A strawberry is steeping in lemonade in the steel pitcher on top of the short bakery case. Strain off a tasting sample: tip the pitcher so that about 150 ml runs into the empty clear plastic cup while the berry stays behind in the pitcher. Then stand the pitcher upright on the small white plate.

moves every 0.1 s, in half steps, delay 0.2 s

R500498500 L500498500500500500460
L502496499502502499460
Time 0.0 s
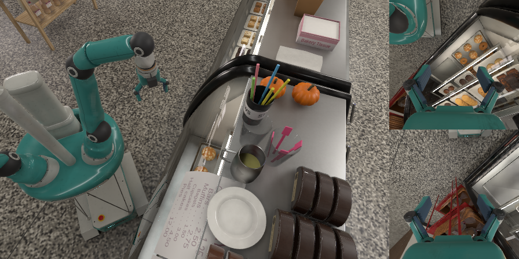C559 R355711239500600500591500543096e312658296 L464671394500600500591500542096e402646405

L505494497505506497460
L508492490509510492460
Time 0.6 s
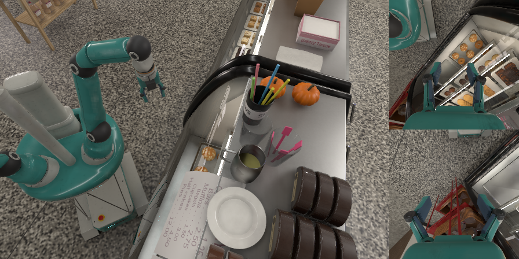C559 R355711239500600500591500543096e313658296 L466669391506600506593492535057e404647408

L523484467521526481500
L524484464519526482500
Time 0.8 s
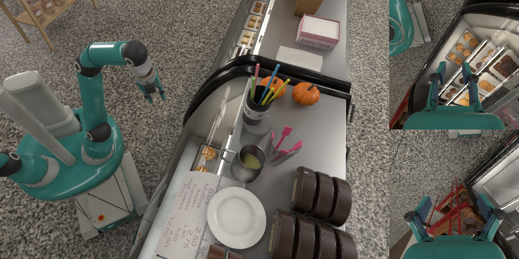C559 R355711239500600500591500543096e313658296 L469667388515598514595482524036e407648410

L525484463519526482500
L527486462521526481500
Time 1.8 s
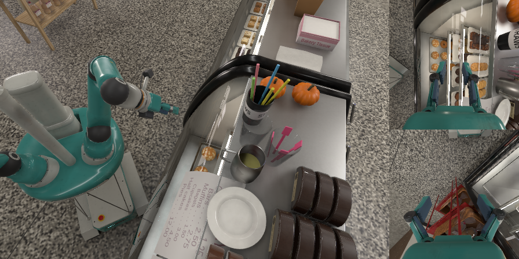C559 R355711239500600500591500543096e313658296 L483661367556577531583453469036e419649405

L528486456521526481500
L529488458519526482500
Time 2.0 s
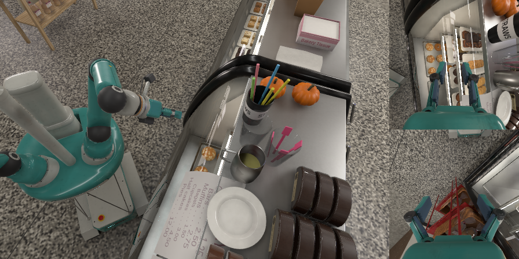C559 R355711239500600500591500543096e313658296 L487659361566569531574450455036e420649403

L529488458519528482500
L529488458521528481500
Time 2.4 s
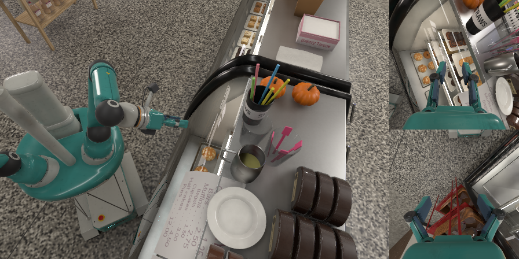C559 R355711239500600500591500543096e313658296 L493657352580555526556449434036e421648400

L530488460521526481500
L529488461521526481500
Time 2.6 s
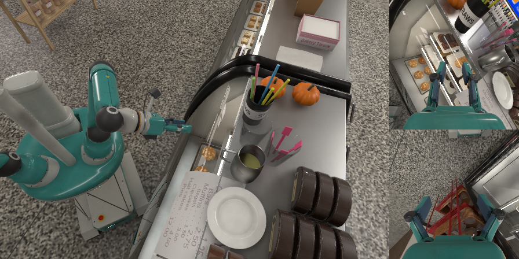C559 R355711239500600500591500543096e313658296 L496656347585547522546452426036e421648399

L527490462521526481500
L527492465521528481500
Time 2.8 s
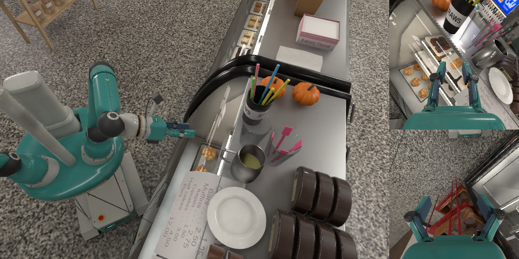C559 R355711239500600500591500543096e313658296 L500655343590540517535455418036e421648398

L528492466521528481500
L529490468521526481500
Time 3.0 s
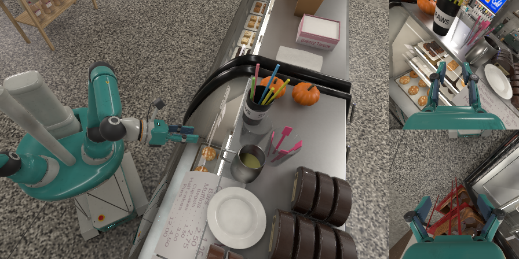C559 R355711238500600500591500543096e313658296 L503654339594532511524460412036e421648398

L527490469519526482500
L527492472519526482500
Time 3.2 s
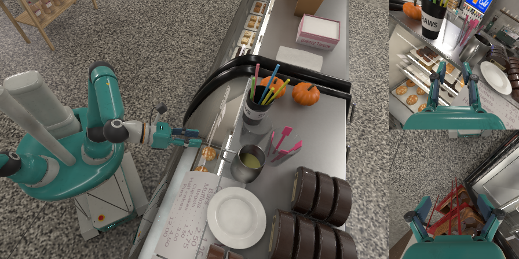C559 R355711239500600500591500543096e313658296 L506653335597525504513466407036e421648398

L526494475520528479500
L526492477520528479500
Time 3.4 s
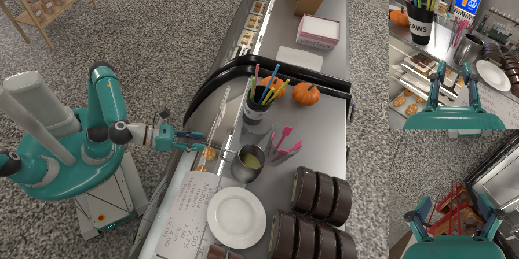C559 R355711238500600500591500543096e313658296 L509653331598518496502472404036e421648398

L525494480521526481500
L525494483519524482500
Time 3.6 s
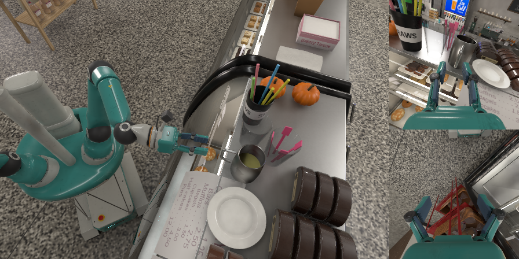C559 R355711239500600500591500543096e313658296 L512652329599511487490480403036e421648399

L523494487517524483500
L516494491514520488500
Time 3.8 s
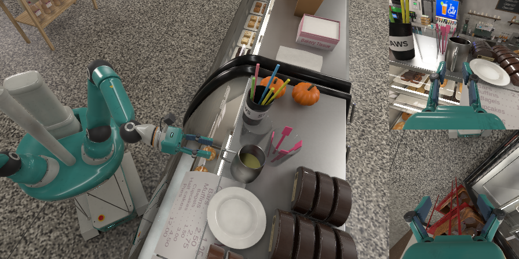C559 R355711239500600500591500543096e313658296 L515652326598506479480489403036e420648400

L509496496509512492500
L504498499504506495500
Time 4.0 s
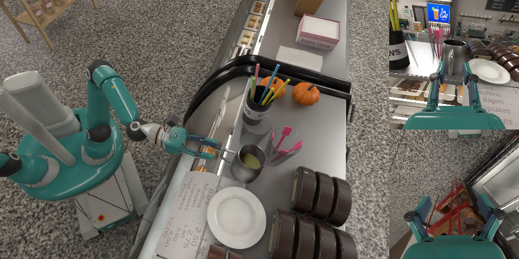C559 R355711238500600500591500543096e313658296 L517652325596502471471496404036e420648400

hold
hold
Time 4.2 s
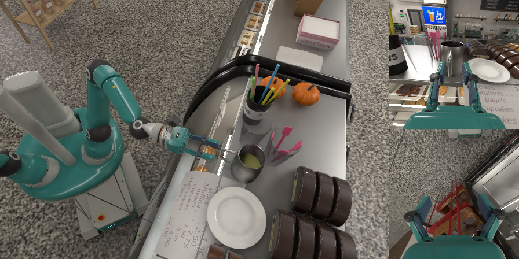C559 R355711239500600500591500543096e313658296 L518651325595501468468499405036e419648400

L500496500500500500500
L500496500
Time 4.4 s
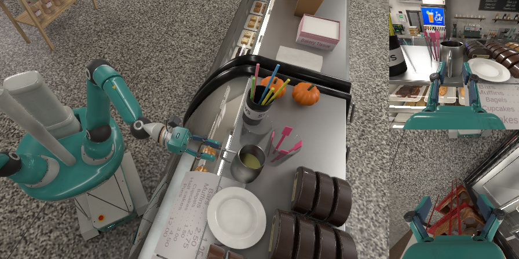C559 R355711239500600500591500543096e313658296 L518652324595500467467500405036e419648401

L501500502
L502508511
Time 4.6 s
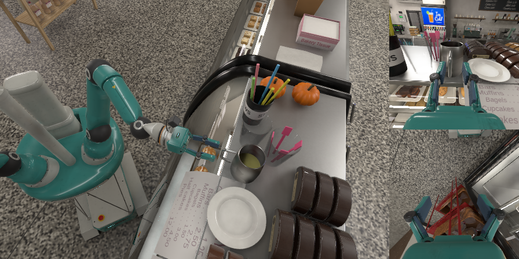C559 R355711239500600500591500543096e313658296 L518651324595500467467500405036e419648401

L510514515500502500500
L533514506
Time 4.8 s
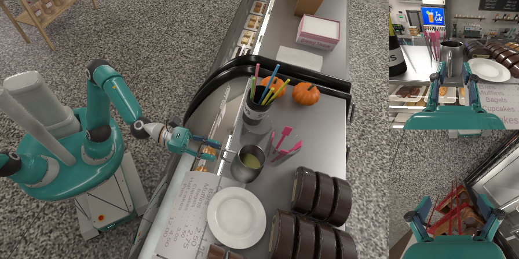C559 R355711238500600500591500543096e313658296 L518652325595500467467500405036e419648400

L553512495
L554508487
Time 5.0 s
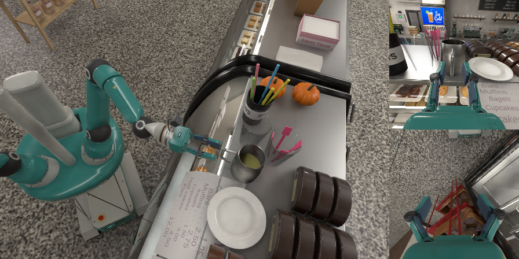C559 R355711239500600500591500543096e313658296 L520654326594500467467500406036e419648401

L543502488
L528496491
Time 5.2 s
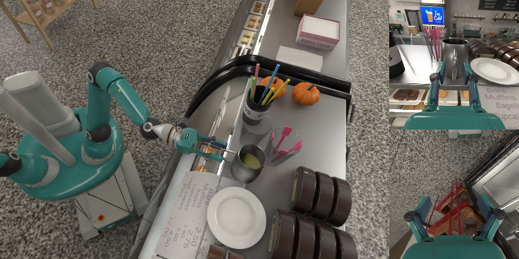C559 R355711239500600500591500543096e313658296 L526655325594500466466500406036e422648398

L517494496
L512496496
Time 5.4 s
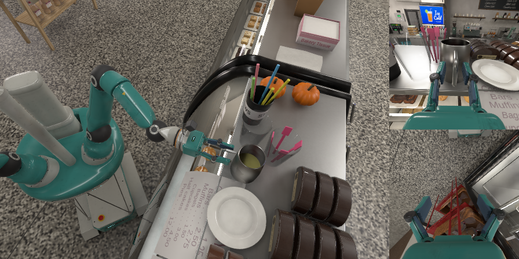C559 R356711238500600500591500543096e313658296 L530656324594500466466500406036e425649395

L509498499
hold
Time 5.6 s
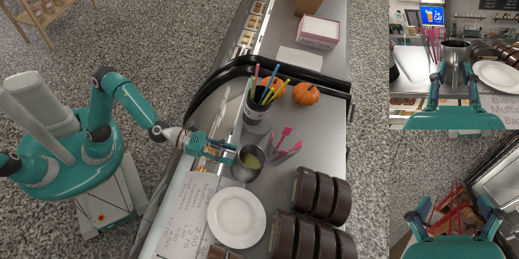C559 R355711239500600500591500543096e313658296 L532655323594500467467500406036e426649393

hold
L498496501500500500464
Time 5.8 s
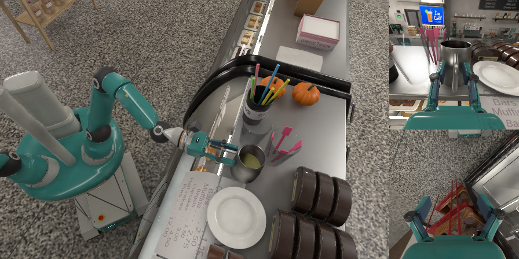C559 R355711238500600500591500543096e313658296 L533655323594500466466500406036e427649392

hold
hold
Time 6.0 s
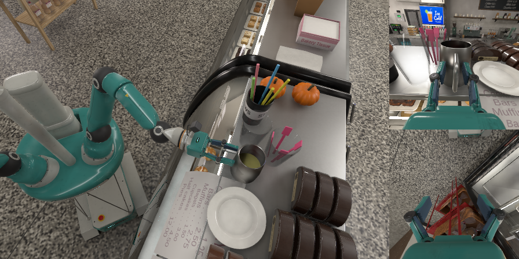C559 R355711239500600500591500543096e313658296 L533655323594500466466500406036e427650392

hold
hold
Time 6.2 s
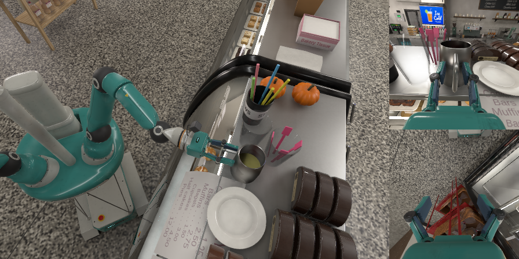C559 R355711238500600500591500543096e313658296 L533655323594500466466500406034e427649392

hold
hold
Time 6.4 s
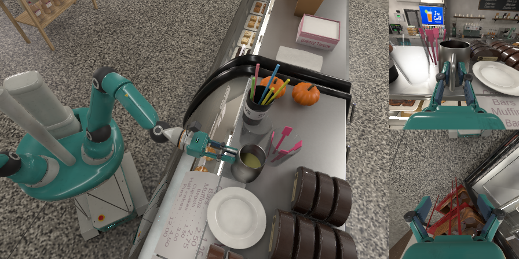C559 R355711238500600500591500543096e313658296 L533655323594500466466500406011e427649392

hold
hold
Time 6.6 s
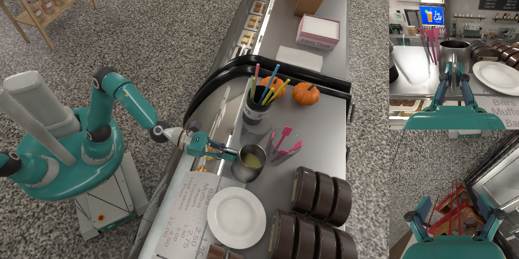C559 R355711239500600500591500543096e313658296 L533655323594500466466500406008e427649392

L501492502
L501480502
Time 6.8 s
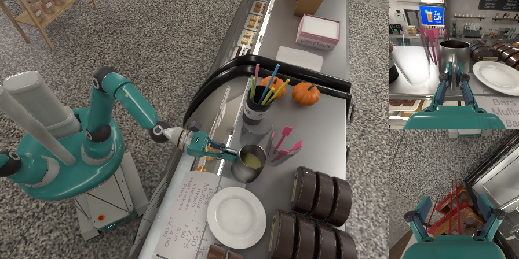C559 R355711239500600500591500543096e313658296 L533655323594500466466500406008e427649392

L501468502
L498460501
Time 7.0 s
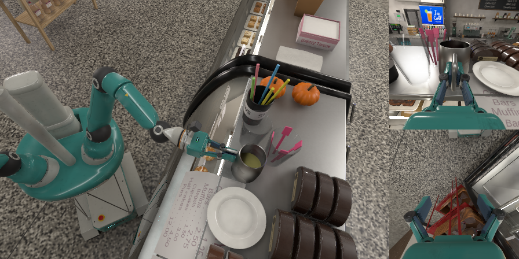C559 R355711239500600500591500543096e313658296 L533655323594500466466500406008e427649392

L496466501
L497480502499500496500
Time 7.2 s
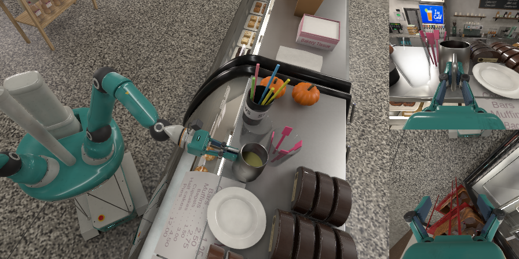C559 R356711238500600500591500543096e313658296 L533652323594501466466500406008e427649392

hold
hold
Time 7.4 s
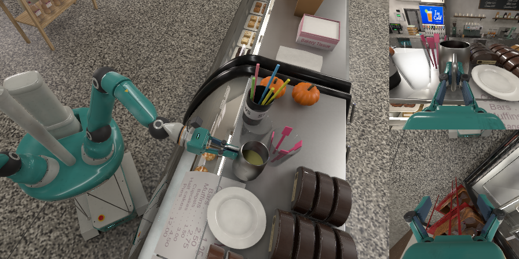C559 R355711239500600500591500543096e313658296 L533649322594501466466500406008e426649392

L498494501
hold
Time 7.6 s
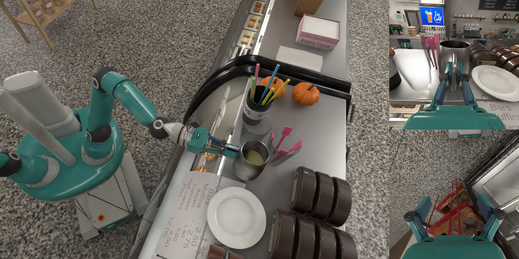C559 R356711238500600500591500543096e313658296 L533649323594500466466500406008e426649392

hold
L498490501
